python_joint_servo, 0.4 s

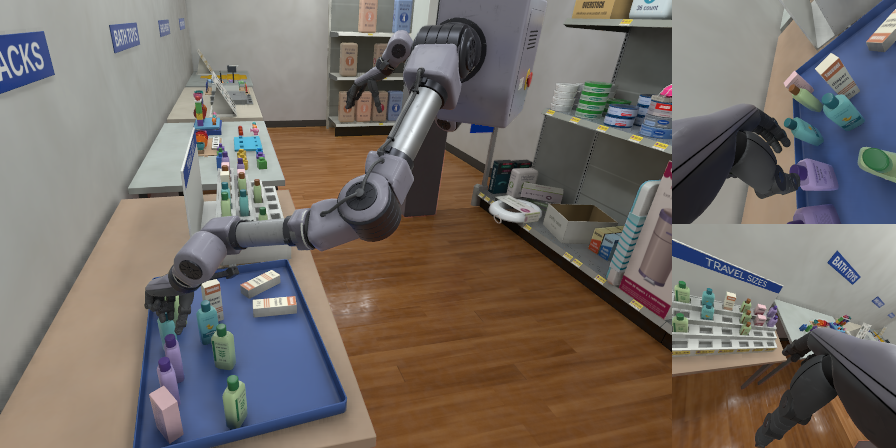R joints 23 37 132 -141 110 -155, 432 -248 468, 0 0 -100, 100 0 0, 96, tips 15 -12 123, 26 105 124, 5 106 125, -16 106 122, -40 102 103. L joints -4 48 73 61 -37 -40, 428 626 149, 6 23 -97, -96 27 0, 39, tips 14 -20 125, 23 -74 125, 5 -74 126, -11 -40 66, -27 -38 59. Torso joints 756. Base. Camera -216 1072 742, 44 -78 -44, -86 -50 3
right.servo_j([0.410, 0.646, 2.298, -2.469, 1.919, -2.702])
right.gripper.move(0.096)
right.move_thumb(0.015, -0.012, 0.123)
right.move_index(0.026, 0.105, 0.124)
right.move_middle(0.005, 0.106, 0.125)
right.move_ring(-0.016, 0.106, 0.122)
right.move_little(-0.040, 0.102, 0.103)
left.servo_j([-0.068, 0.832, 1.281, 1.066, -0.646, -0.695])
left.gripper.move(0.039)
left.move_thumb(0.014, -0.020, 0.125)
left.move_index(0.023, -0.074, 0.125)
left.move_middle(0.005, -0.074, 0.126)
left.move_ring(-0.011, -0.040, 0.066)
left.move_little(-0.027, -0.038, 0.059)
torso.move(0.756)
base.move(0.000, 0.000, 0.000)

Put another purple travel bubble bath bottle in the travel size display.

right.servo_j([0.411, 0.645, 2.298, -2.470, 1.920, -2.703])
left.servo_j([-0.044, 0.820, 1.226, 1.062, -0.638, -0.706])
left.move_ring(-0.011, -0.040, 0.065)
